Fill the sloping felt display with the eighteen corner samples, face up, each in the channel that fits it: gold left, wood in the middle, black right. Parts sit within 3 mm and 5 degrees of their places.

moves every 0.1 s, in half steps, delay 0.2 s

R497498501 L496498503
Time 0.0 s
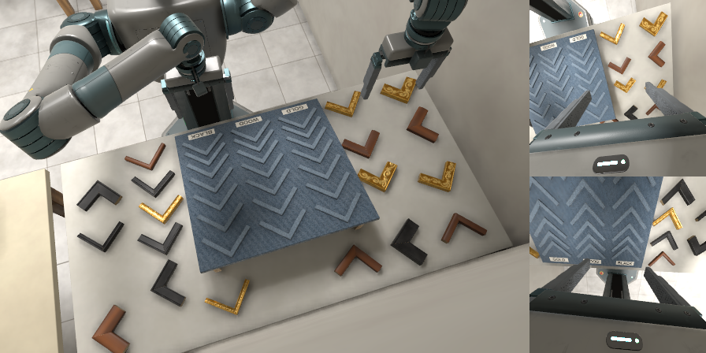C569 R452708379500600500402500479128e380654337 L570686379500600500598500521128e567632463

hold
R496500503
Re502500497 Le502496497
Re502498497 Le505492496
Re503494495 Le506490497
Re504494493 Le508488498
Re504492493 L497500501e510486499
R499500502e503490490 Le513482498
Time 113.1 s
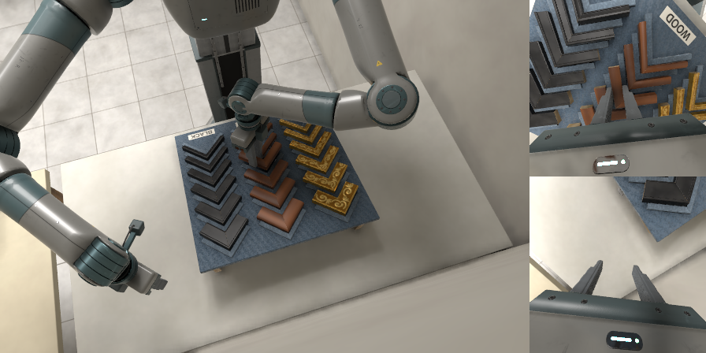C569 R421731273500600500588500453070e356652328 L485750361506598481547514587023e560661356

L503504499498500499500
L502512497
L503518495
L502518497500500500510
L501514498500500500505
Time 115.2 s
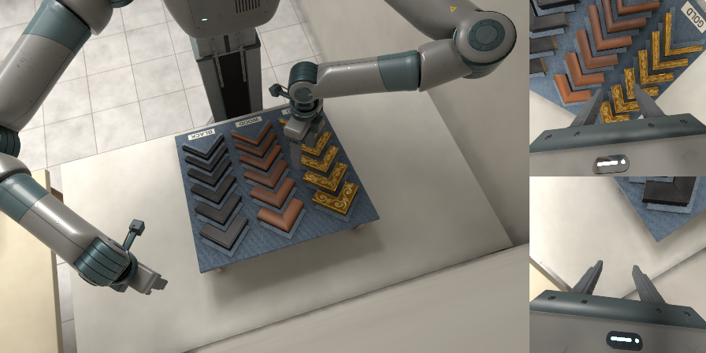C569 R421731273500600500588500453070e356652328 L524728356506598480548515587070e600636377

L624460544
L603468544
L578474538
L548484525
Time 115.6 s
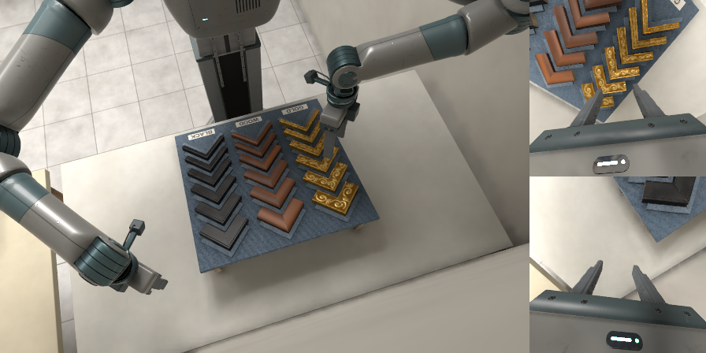C569 R421731273500600500588500453070e356652328 L544722362506598480547515587070e617629398

hold
hold
hold
hold
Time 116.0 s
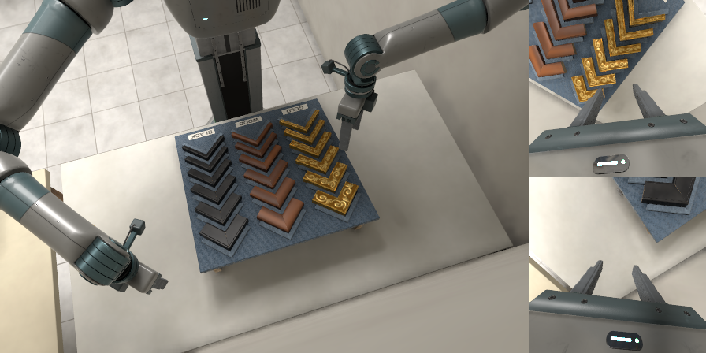C569 R421731273500600500588500453070e356652328 L550720365506598480548515587070e621628406

hold
hold
hold
hold
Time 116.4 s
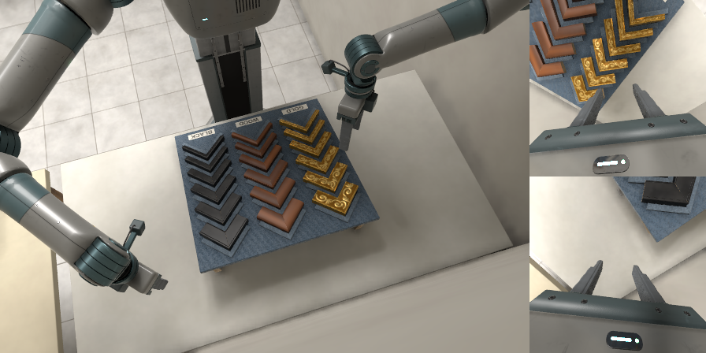C569 R421731273500600500588500453070e356652328 L550720365506598480547515587070e621628406

hold
hold
hold
hold
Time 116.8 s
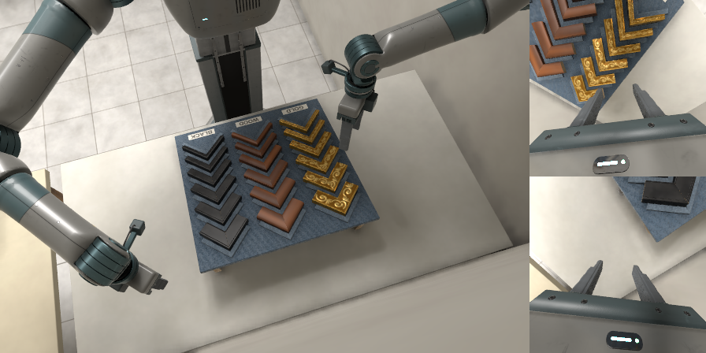C569 R421731273500600500588500453070e356652328 L550720365506598480547515587070e621628406

done
